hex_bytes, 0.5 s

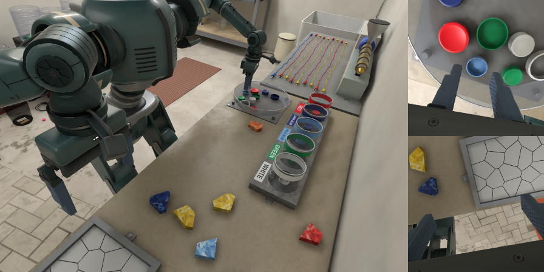R -148 329 266, 0 100 0, -52 0 -85, 110. L 239 530 1020, 0 100 -1, -39 -1 -92, 37. Base. Camera 585, 5 64 77, 100 -7 0

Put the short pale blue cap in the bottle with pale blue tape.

80080080080080080000080E807802800800800A9D800800800
